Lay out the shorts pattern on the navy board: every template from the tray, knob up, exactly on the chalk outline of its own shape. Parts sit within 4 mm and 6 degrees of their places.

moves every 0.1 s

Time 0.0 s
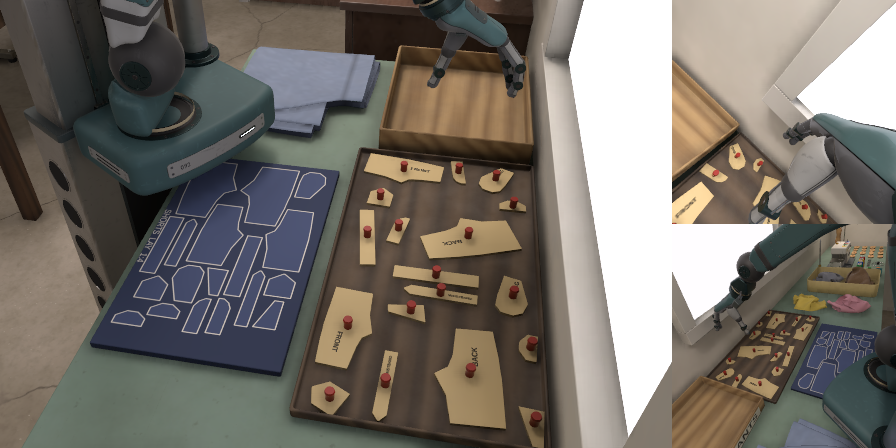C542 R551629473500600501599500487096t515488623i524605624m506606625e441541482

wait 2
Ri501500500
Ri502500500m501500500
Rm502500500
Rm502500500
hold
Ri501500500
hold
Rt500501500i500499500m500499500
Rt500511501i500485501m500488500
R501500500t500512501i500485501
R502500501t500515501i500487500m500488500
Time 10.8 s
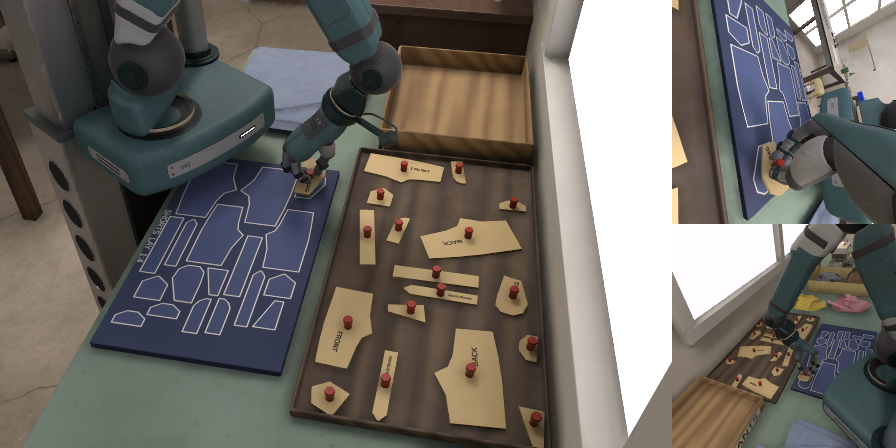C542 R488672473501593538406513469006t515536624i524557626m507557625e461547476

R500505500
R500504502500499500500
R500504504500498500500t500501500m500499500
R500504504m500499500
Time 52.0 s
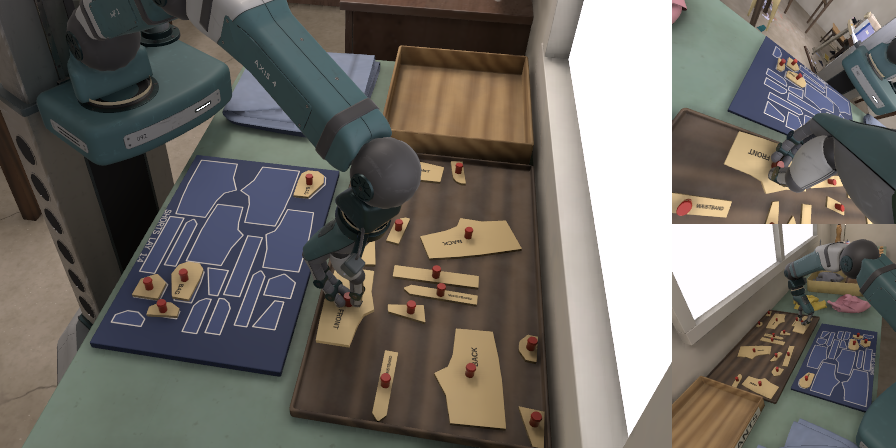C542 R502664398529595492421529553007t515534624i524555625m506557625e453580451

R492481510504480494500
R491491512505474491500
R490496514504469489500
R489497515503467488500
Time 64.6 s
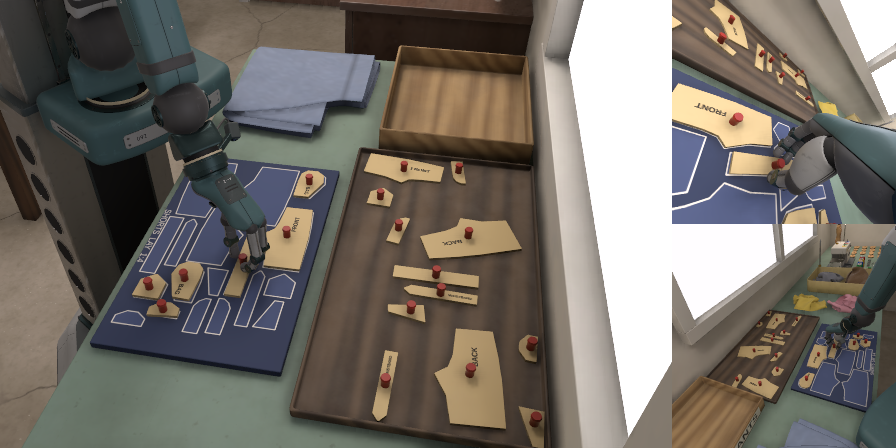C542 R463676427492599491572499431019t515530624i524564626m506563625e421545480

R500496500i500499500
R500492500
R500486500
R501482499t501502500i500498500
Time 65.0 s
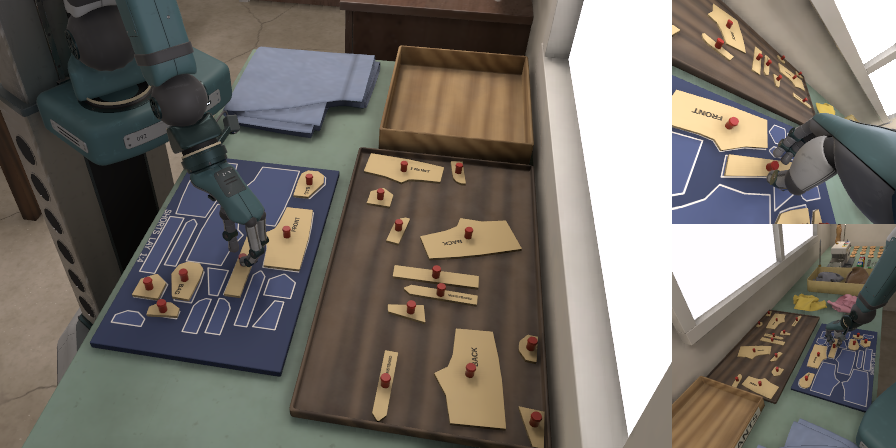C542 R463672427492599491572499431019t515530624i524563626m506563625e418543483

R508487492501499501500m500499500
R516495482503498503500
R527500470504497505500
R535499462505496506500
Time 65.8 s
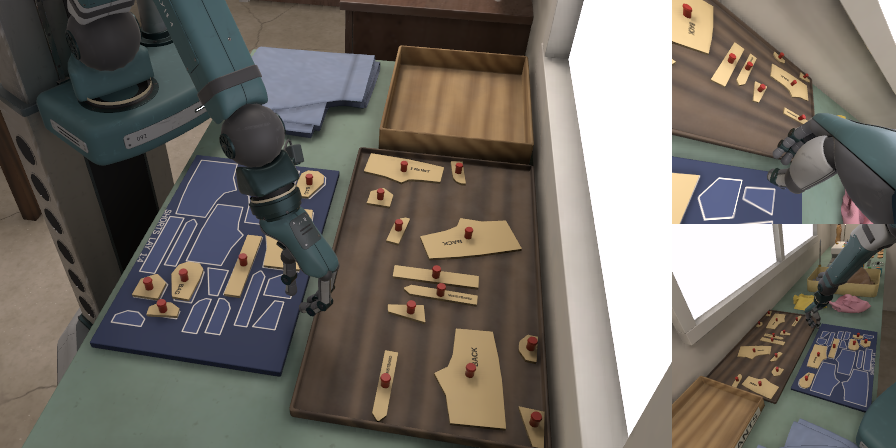C542 R489669399477597503577520439015t515532624i524562626m506562625e432553467

R543499454506496507500
R543499454505495506500
R541498456504496505500
R538498460504496505500
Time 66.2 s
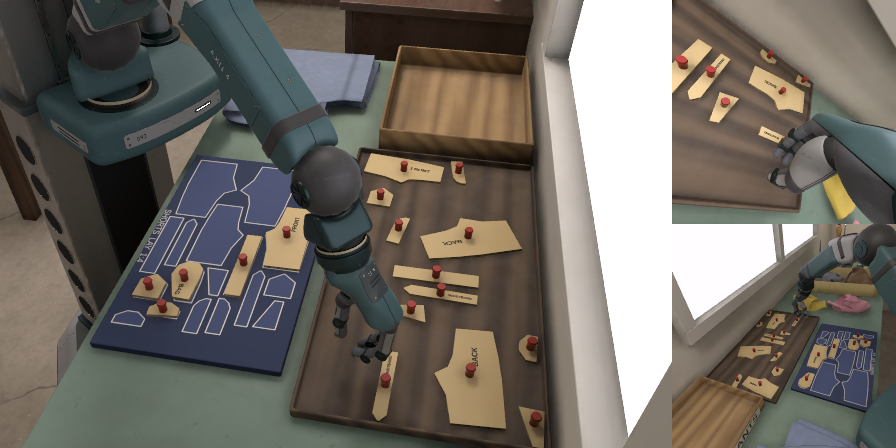C542 R506669381467594509578532446015t515532624i524562626m506562625e445571452

R530499468503497504500
R521500477502498502500
R512499487
R506499493500500500500
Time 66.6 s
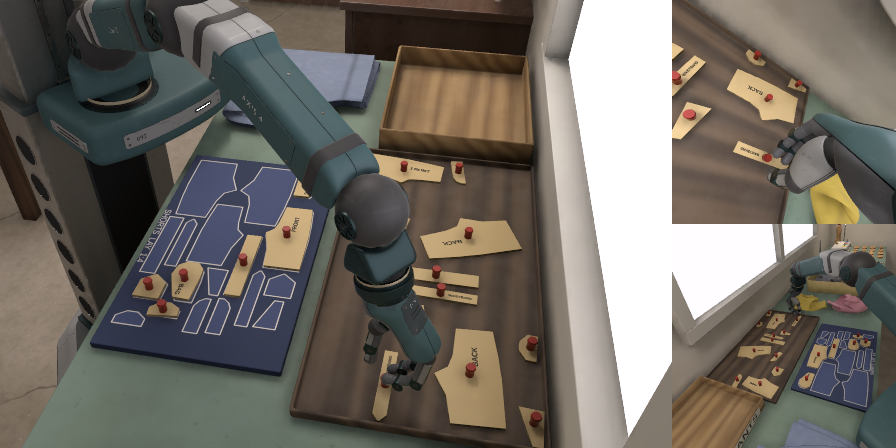C542 R514669372464592512578537449015t515532624i524562626m506562625e453589444

R503499497500500500500
hold
hold
hold
R502506503500499500500
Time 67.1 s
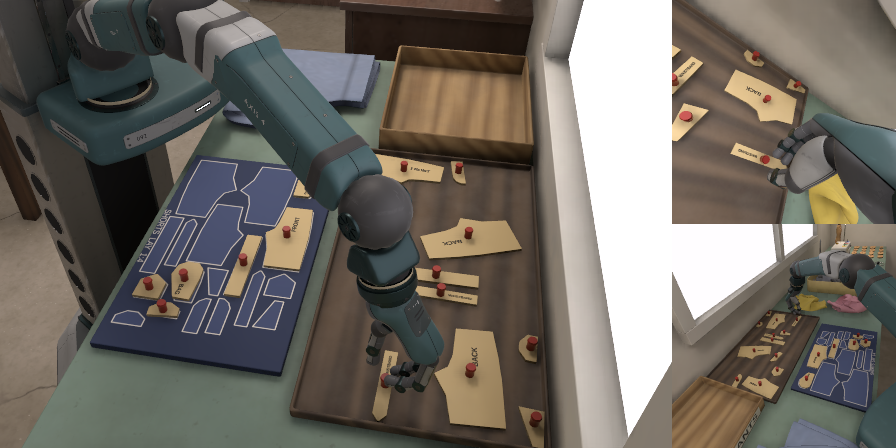C542 R514669372464592512578537449015t515532624i524562626m506562625e453590444

R504512506500498500500
R504516505
R502515502
R500512500
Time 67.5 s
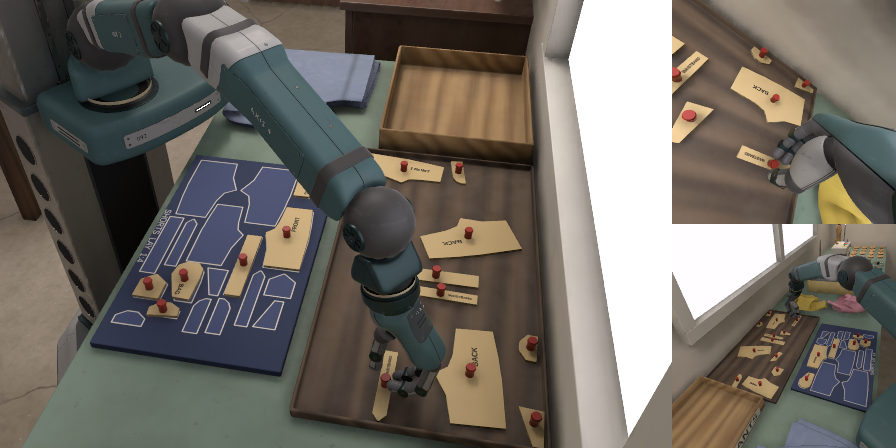C542 R515675374463592511579537451015t515532624i524562626m506562625e454592444

R500508500
hold
hold
R500500500t500505500i500493500m500495500
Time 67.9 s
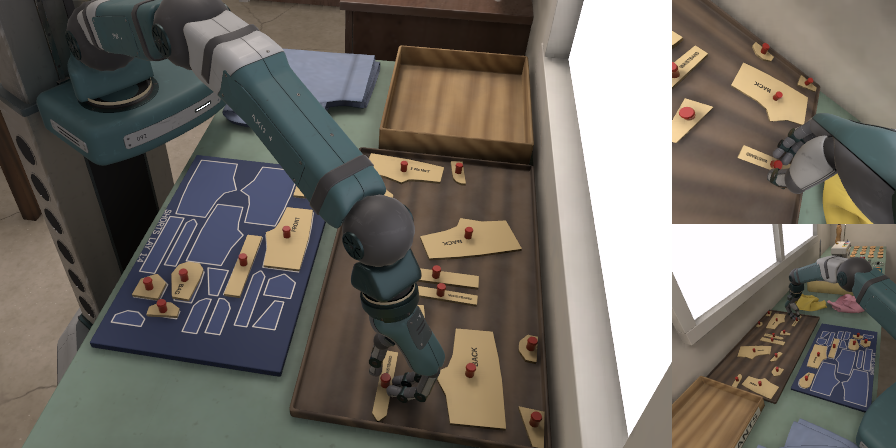C542 R515677374463592511579537451015t515532624i524562626m506562625e455593444

R500501500
Rt500505500i500493499m500495500
Rt499500500i500498499m500495500
Rm500495500
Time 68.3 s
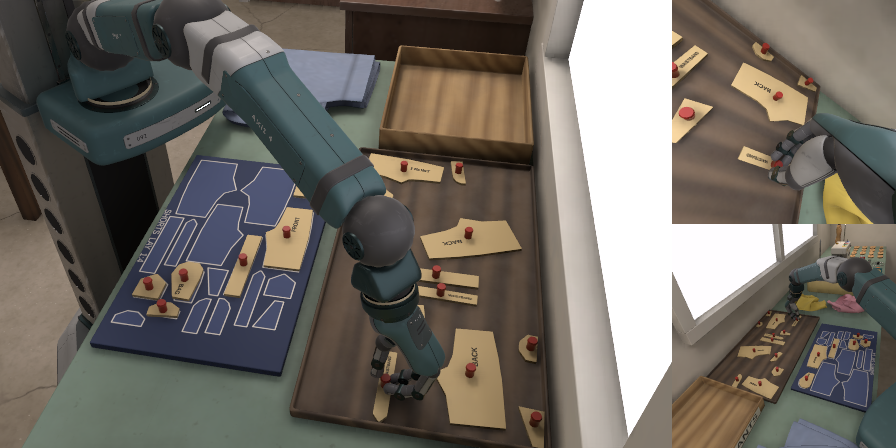C542 R515677374463592511579537450008t515534625i524557626m506557626e455593444

Rt500504499i499497499m500500499
hold
Rm500501499
hold
hold
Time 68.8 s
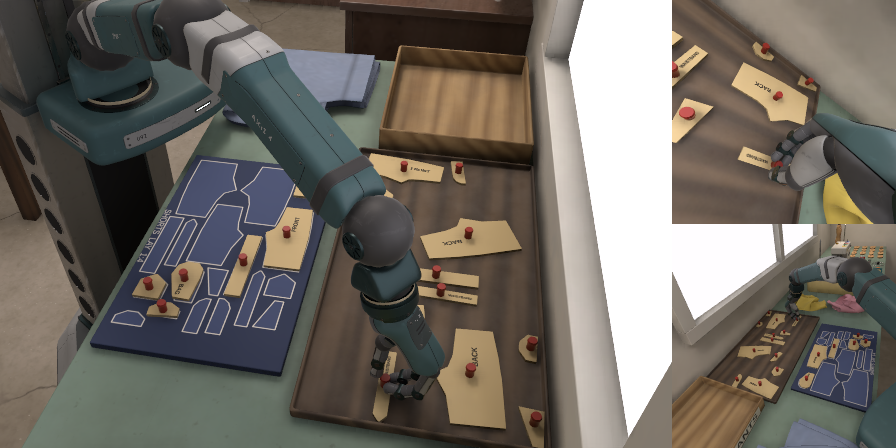C542 R515677374463592511579537451007t515534625i524555626m506557625e455593444

R500497500
R500491500
R500481500
R499472501500501500500
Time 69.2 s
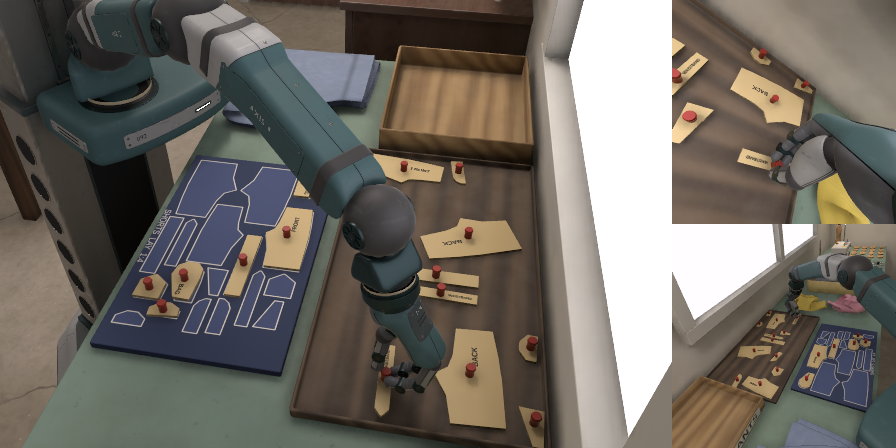C542 R515671374463592511579537450007t515535625i524556626m506558625e454591444

R493471505501507498500
R485477510502515497500
R476485516504524495500
R470492521505531493500
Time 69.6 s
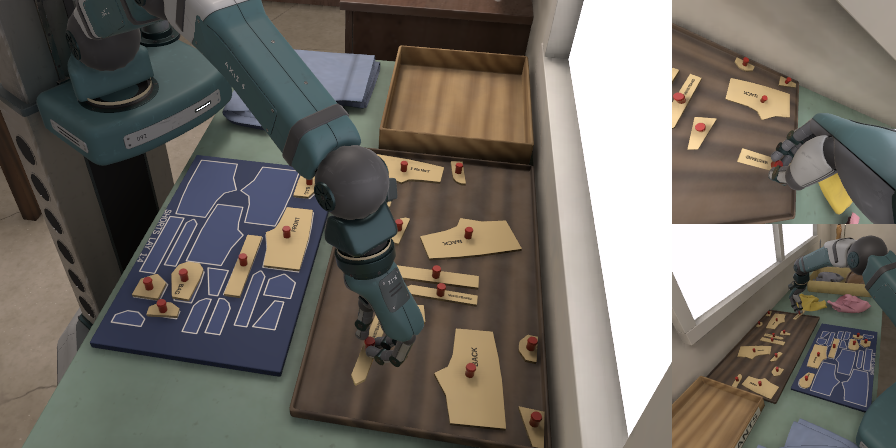C542 R508663379473594523565535433007t515535625i524556626m506558625e449579448

R465495524506535493500
R463495526508537494500
R462496527509538495500
R462498527510539496500
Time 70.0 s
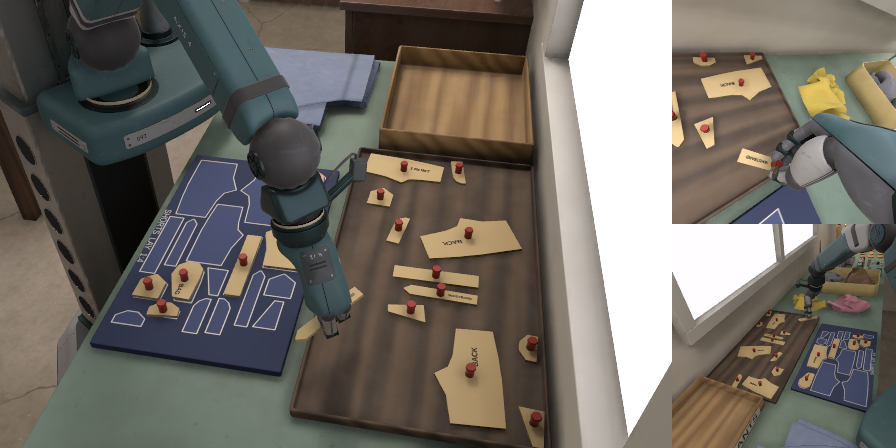C542 R494661391500591541525539411007t515535625i524556626m506558625e438563457

R462498527511539497500
R462499527511539499500
R462500528512539500500
R462502528512539502500
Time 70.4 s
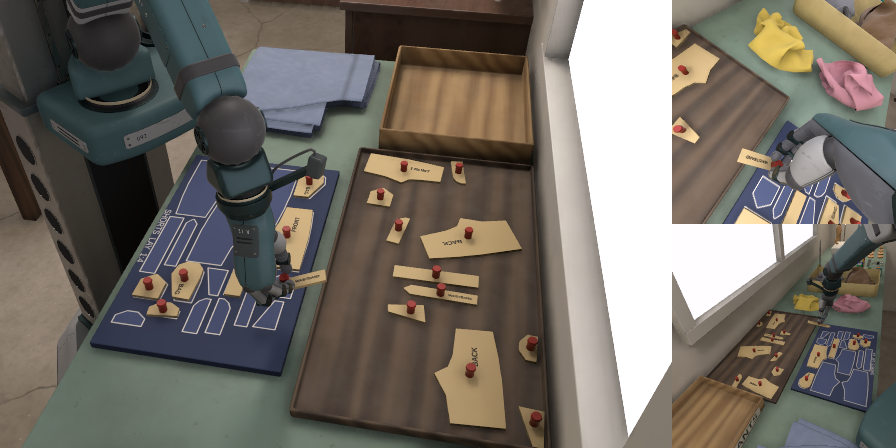C542 R479661403528584546475553419007t515535625i524556626m506558625e429553465

R462503529512539503500
R462504529512539505500
R463504530512539506500
R464503530511539508500
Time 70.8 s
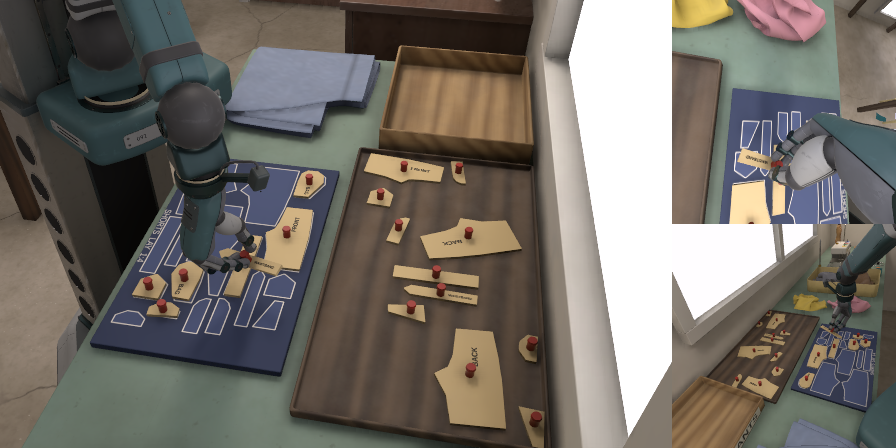C542 R464662416548580537434560456007t515535625i524556626m506558625e422548471

R465502530510539509500
R466502531509538510500
R467500531508538511500
R467498531507538511500
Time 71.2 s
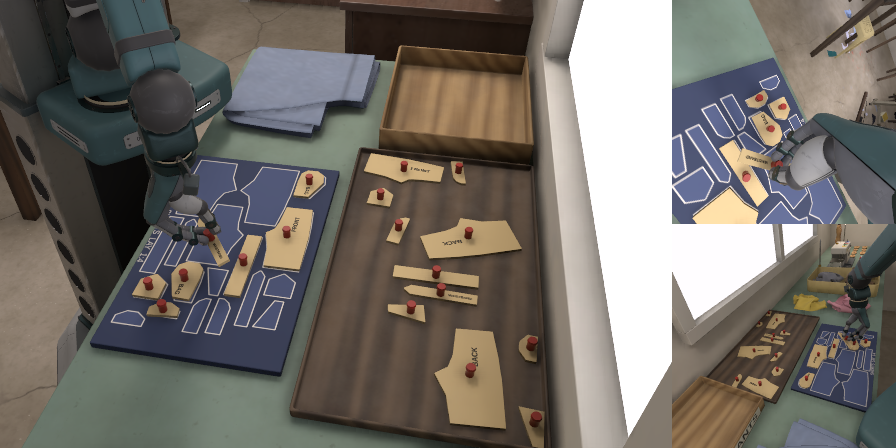C542 R449662428553583517415552507007t515535625i524556626m506558625e416544478

R469498530505535511500
R473499527504532511500
R480500521503525509500
R486502515502518507500
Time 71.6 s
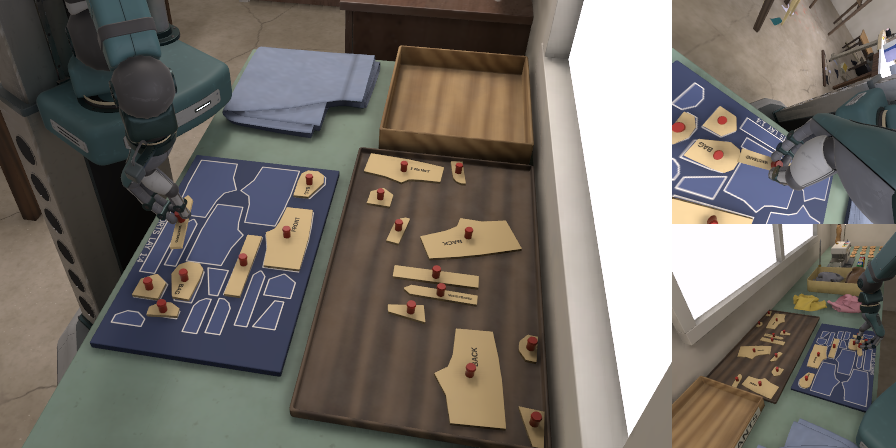C542 R438663437544590500420540544007t515535625i524556626m506558625e412542485

R492503509501511504500
R496502505500505502500
R499501502500502501500
hold
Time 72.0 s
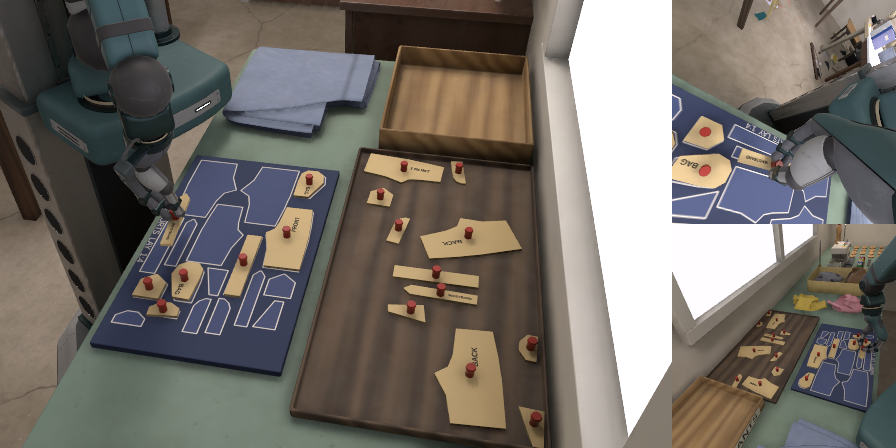C542 R436663439542591496423537551007t515535625i524556626m506558625e411541486

hold
hold
R500506500500501501500
R501513500501502501500
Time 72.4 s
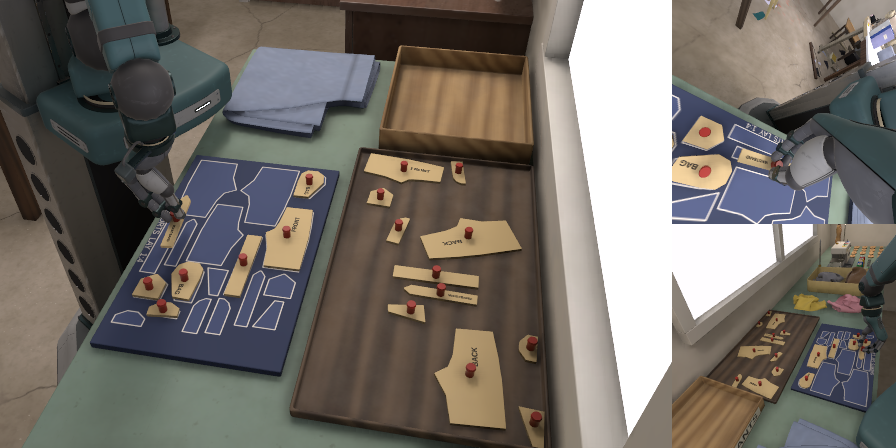C542 R436665439541591496423537552007t515535625i524556626m506558625e412542485

R501516500501503502500
R501516500501503502500
R500514501500502501500
R500512500
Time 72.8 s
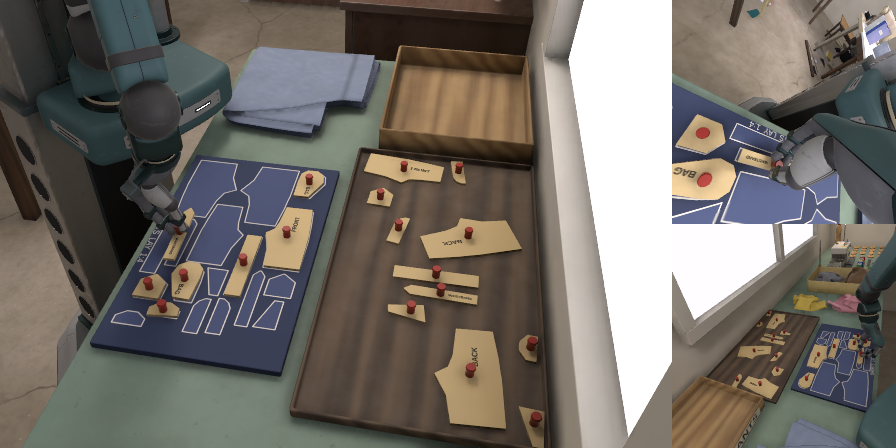C542 R437672439539592496424535555007t515535625i524556626m506558625e415544479

R500508500
R500505500
hold
R500501501t501502500
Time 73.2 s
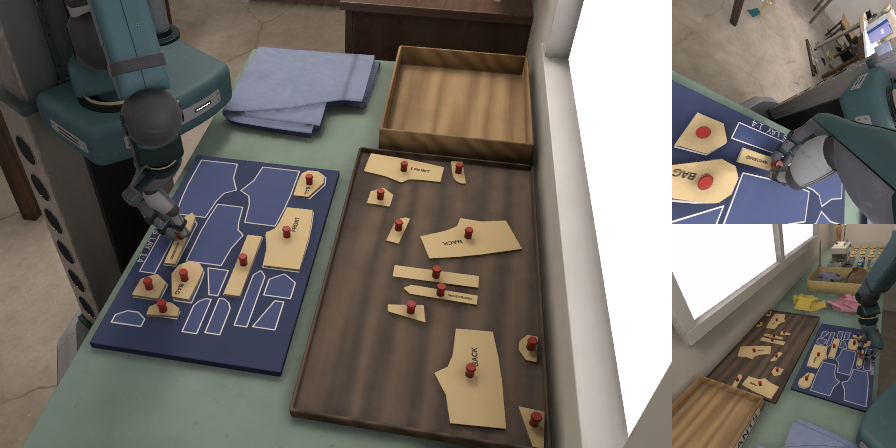C542 R437674439539592496424535555007t515535625i524556626m506558625e416544477

R501501501t500501500i500499500
R501502501t500499500i500501500m500501500
R501502501t500497500i500504500m500504500
R501502501500499500500t500495500i500506500m500506500
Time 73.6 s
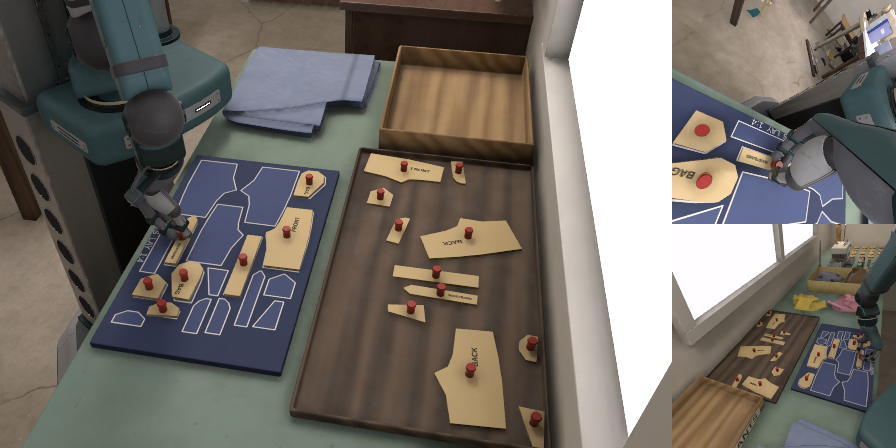C542 R437674440539592496424535554011t515533625i524558626m506560625e416545477

Ri500508500m500506500
Rt500498499i500505500m500503500
hold
hold
R500496500
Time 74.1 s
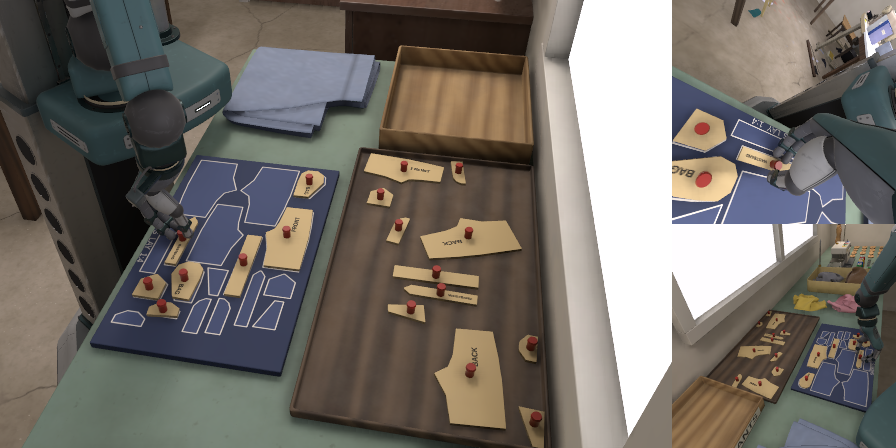C542 R437675440539592496423535554019t515530624i524564626m507564625e417545477

R500492500
R500486500
R501483499500499500500i500499500
R508487494499493498500t501504499i500497499m500498499
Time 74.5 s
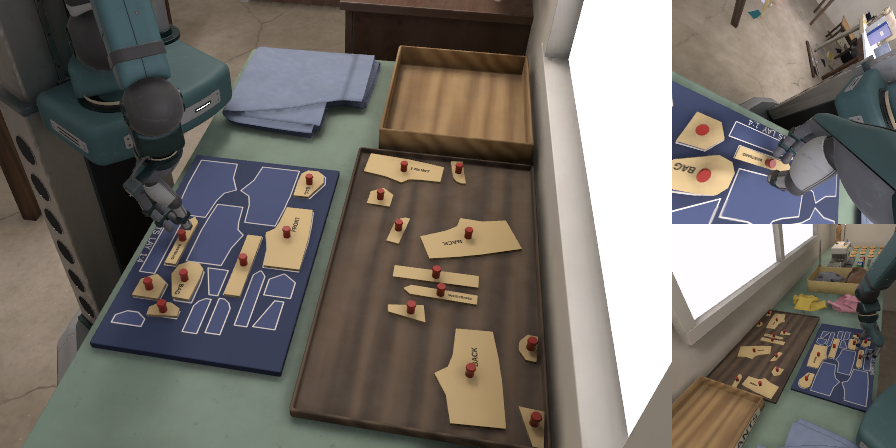C542 R437669440539592496423535554019t515530624i524564626m507564625e415543481

R517495488498486495500t501500500i500499500m499500500
R527500481497477492500t501504499i500498499m500498499
R535500476496470490500t501507498i499496499m500497499
R540500472495466489500t501511497i499494498m500495498
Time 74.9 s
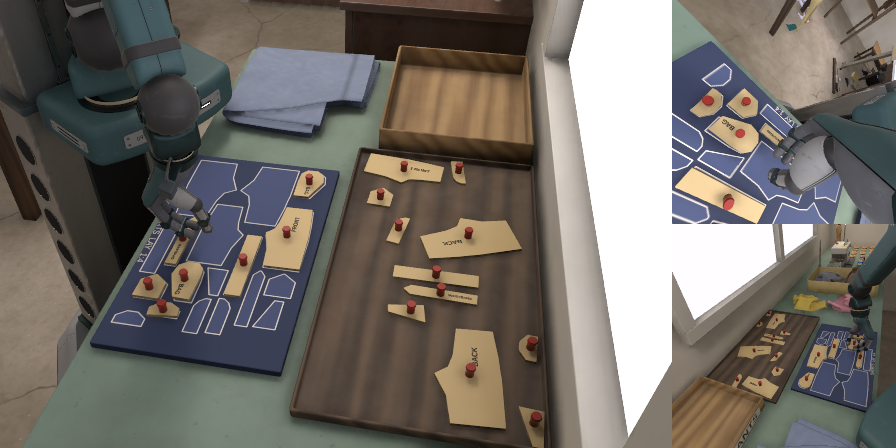C542 R449668433549587506415545527012t516534623i524561625m506562624e418544479

R543500470494464489500i499496499
R545500469493463489500
R545500469493463490500t499491503i501505502m500503502
R545500470492463491500
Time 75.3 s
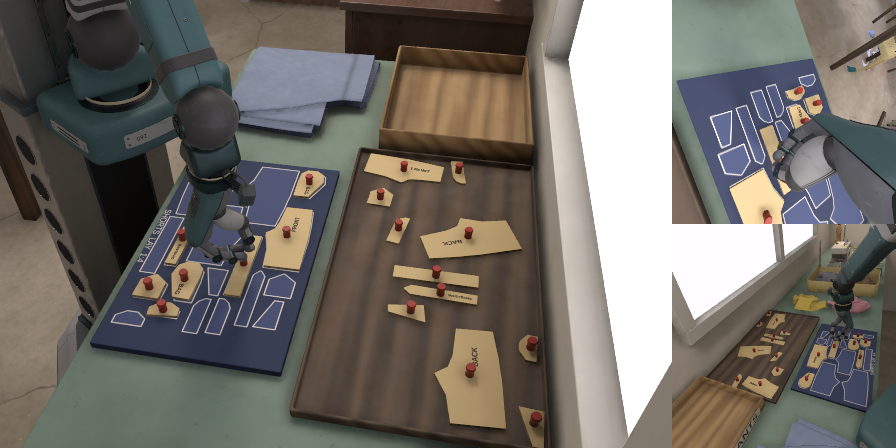C542 R468668421552581527422558477003t516540622i523558624m506559623e425549471

R546500469492463492500
R547500470491464493500
R548500470490464494500
R548499471489464495500
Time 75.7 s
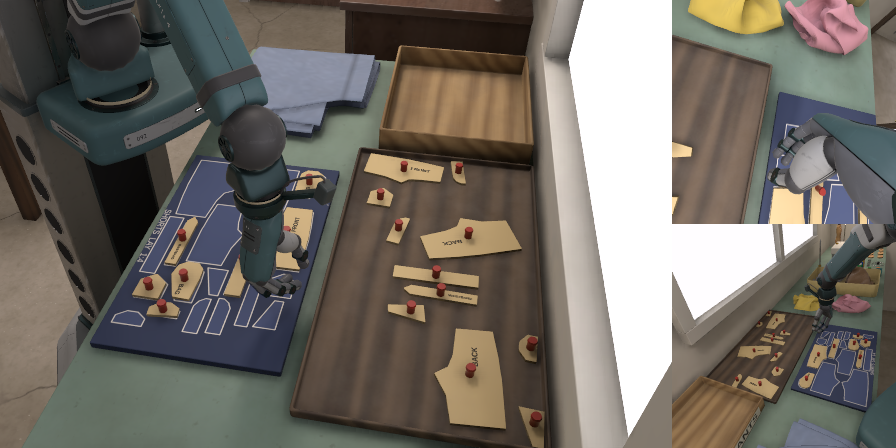C542 R487668409541581543452559435015t515532624i524562626m506562625e434556464

R548499471489464495500
R548500472488464496500
R549500473487464497500
R549500473486465498500
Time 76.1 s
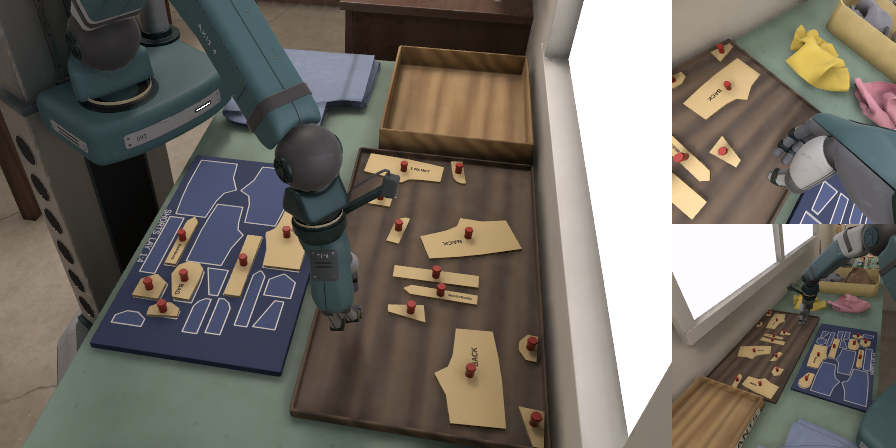C542 R506668397520586546497548412015t515532624i524562626m506562625e443565457

R549501473486465498500
R549502474485466499500
R548502475484467500500
R545501476484468500500
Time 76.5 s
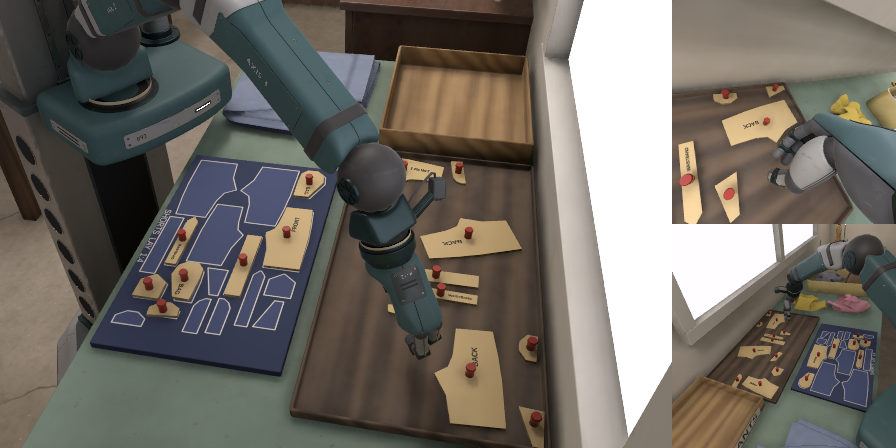C542 R526668386500595532542529414015t515532624i524562626m506562625e453579452

R541502479485471501500
R533502484488478501500
R524503488490484500500
R514502492494491500500
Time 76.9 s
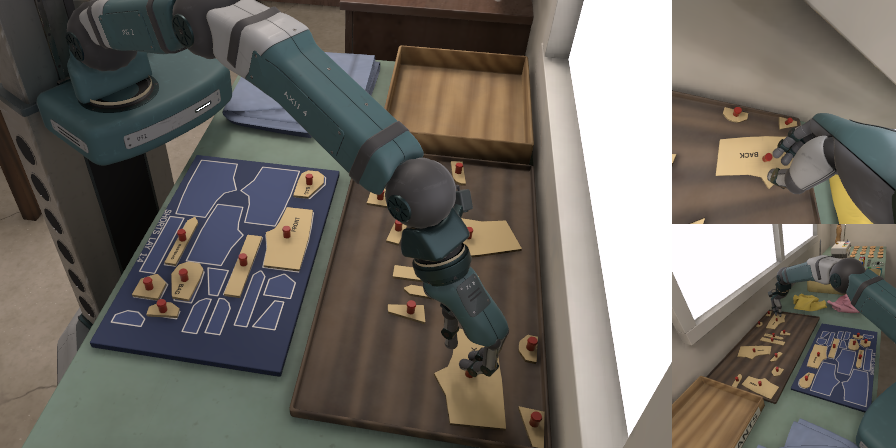C542 R540669378490599513569516429015t515532624i524562626m506562625e460593449

R508501496497495500500
hold
hold
hold
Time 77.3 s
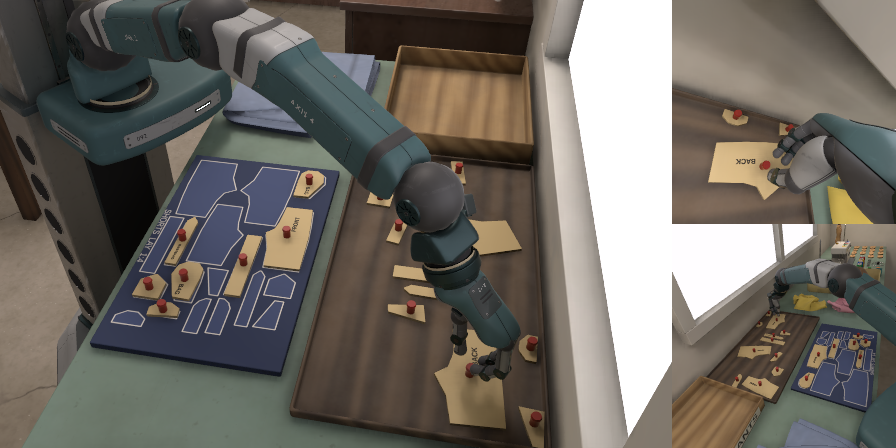C542 R542670377489599510572514432015t515532624i524562626m506562625e461596448

R502506502
R504512505500500499500
R504516504
R501515501
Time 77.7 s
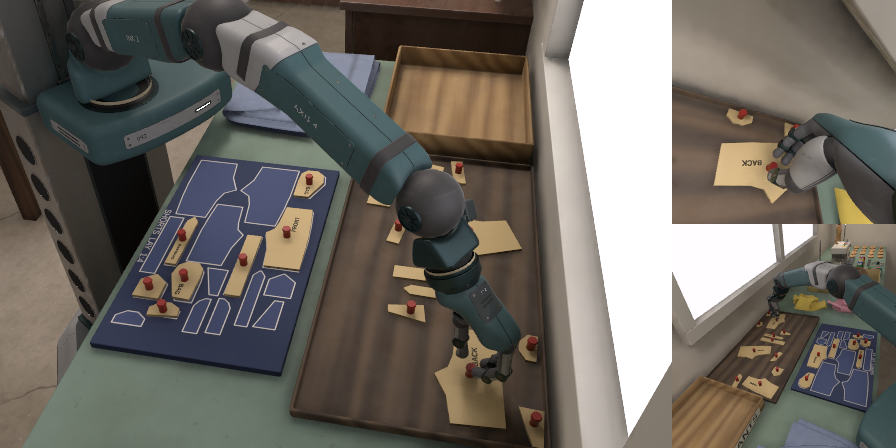C542 R543674378490599510572514432015t515532624i524562626m506562625e462597449

R500512500
R500508500
R500504500
hold
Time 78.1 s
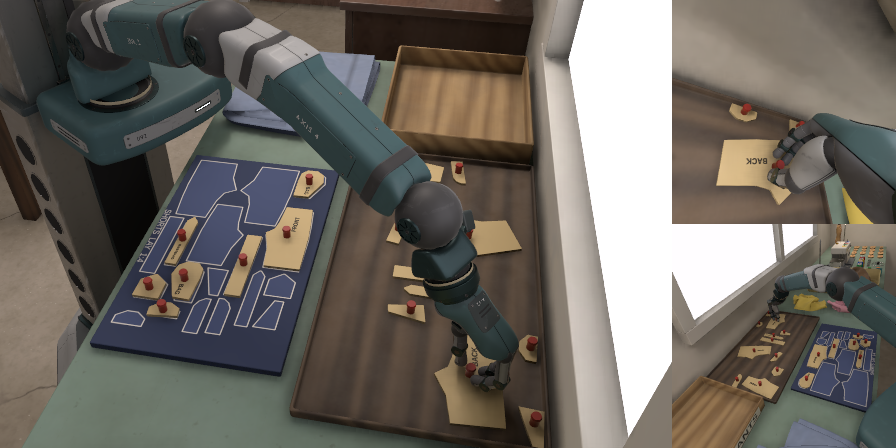C542 R543677378490599510572513432015t515532624i524562626m506562625e462598448

Rt500505500i500495500m500496500
hold
Rt500505500i500494500m500495500
R500501500t500499500i500494500m500495500
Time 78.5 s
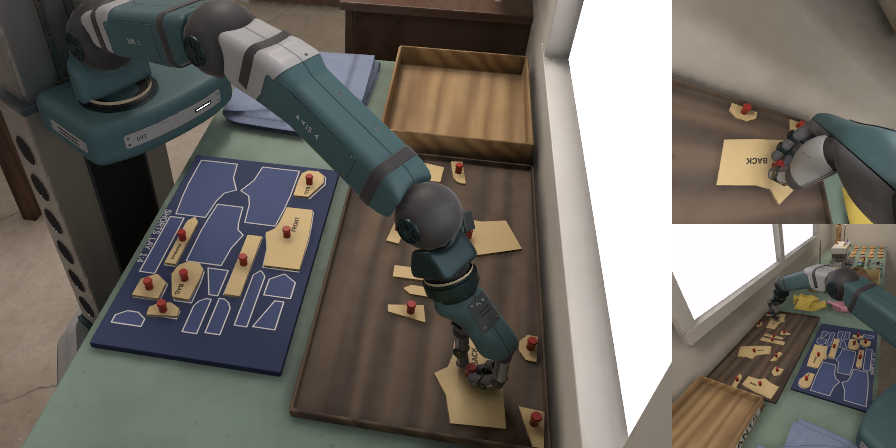C542 R543677378490599510572514432007t515535625i524556626m506558625e462598448

R500501500i500494500m500495500
Rt500504499i500499499m500500499
hold
Rt500505499
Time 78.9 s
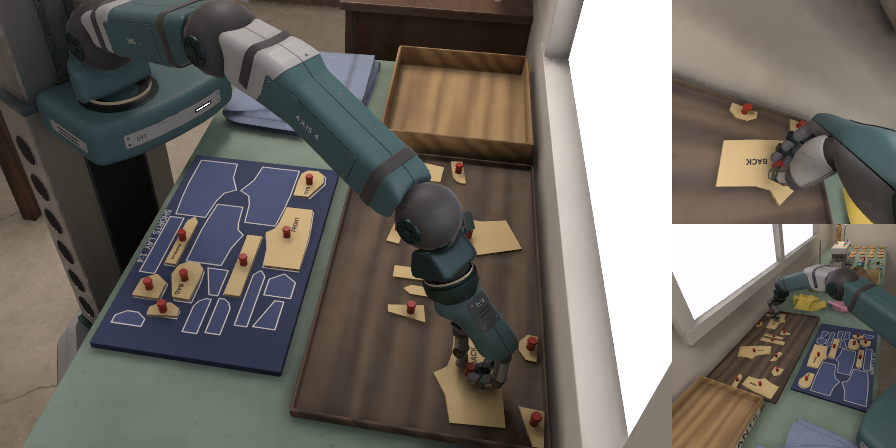C542 R543678378490599510572514432006t515535625i524554625m506557625e462598448

hold
hold
R500497500m500499500
R500491500
R500478500
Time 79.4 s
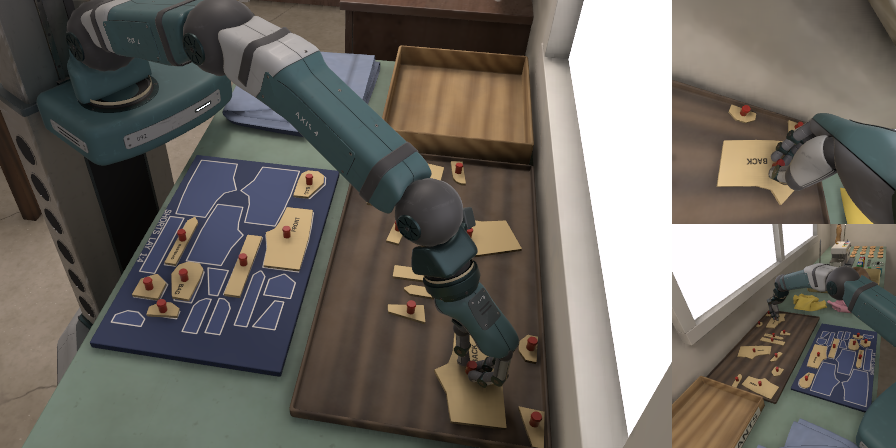C542 R543675378490599510572514432005t515536624i524555625m506558625e462598448

R499467501499498500500
R492462508497494502500
R484465518495488505500i499499500
R474478529493480508500
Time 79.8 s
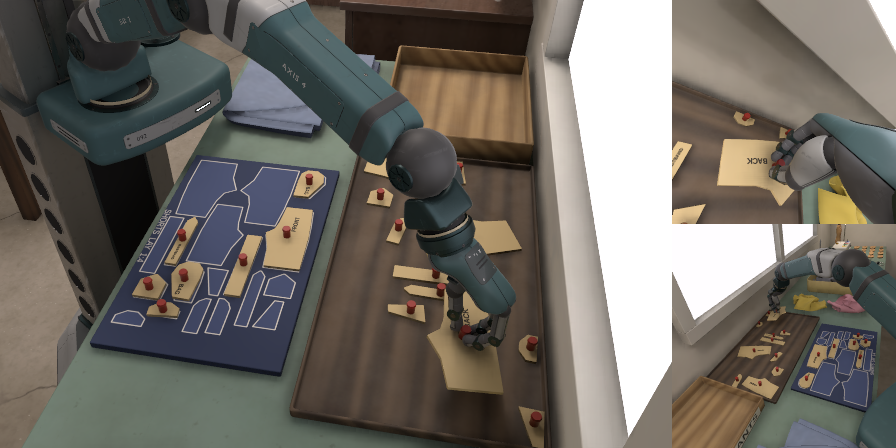C542 R538661383486599502580513441005t515536624i524555625m506558625e458585452

R467492537491474510500
R462498542491469513500
R460497545492467515500
R459496546494466516500
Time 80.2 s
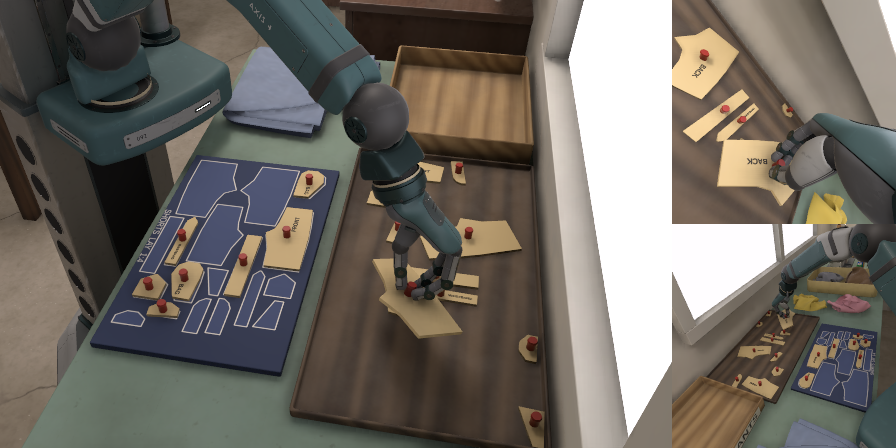C542 R521659400471594479595524479005t515536624i524555625m506558625e449565463

R458495546496465518500
R458492545499464519500
R458491545501464520500
R458490544504464521500
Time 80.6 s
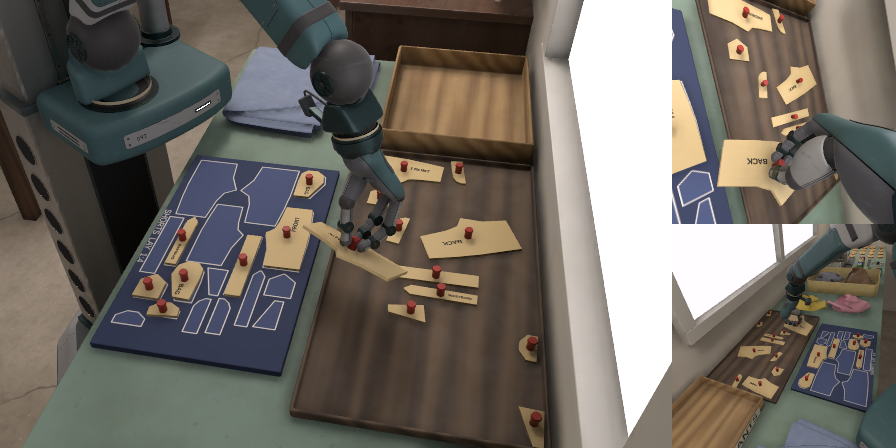C542 R503655418464584460583549526005t515536624i524555625m506558625e440554474

R458489544507463521500
R457489544510462522500
R457491544513461521500
R457495543516462520500
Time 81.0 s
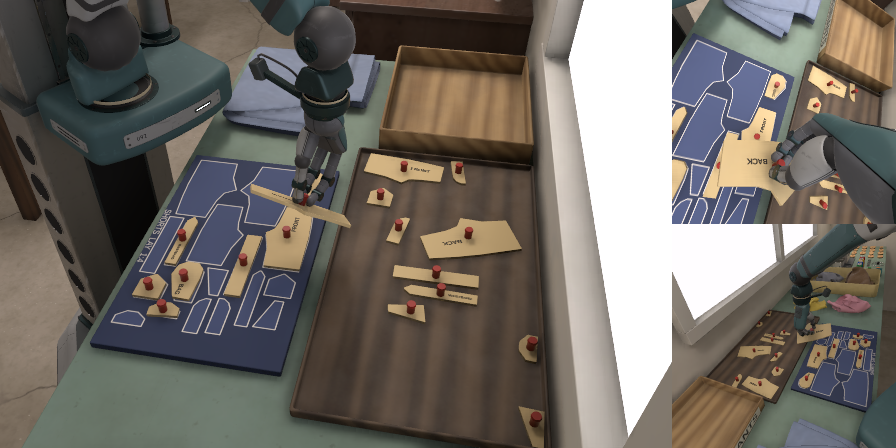C542 R485651436466580451539560570005t515536624i524555625m506558625e433548483

R457498542518462519500
R456502541519462516500
R456505541520463513500
R455508541521463511500
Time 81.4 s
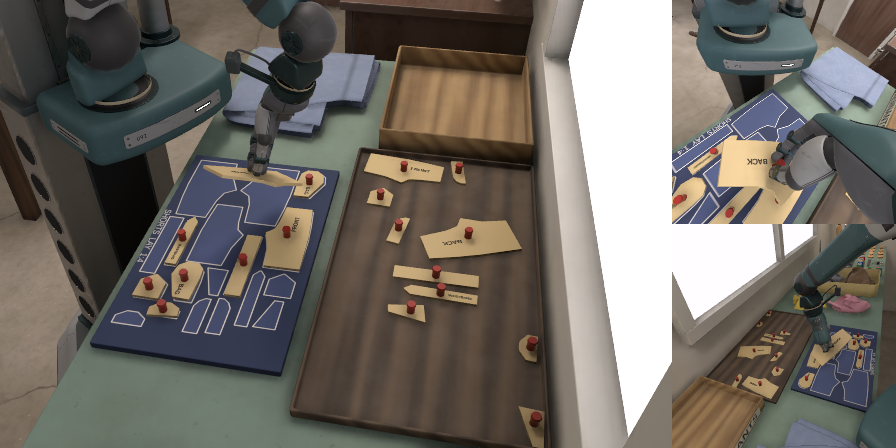C542 R467653454475586456482540590005t515536624i524555625m506558625e428545488

R456509540521464508500
R458509537520467505500
R461508534518470503500
R469508526515476501500
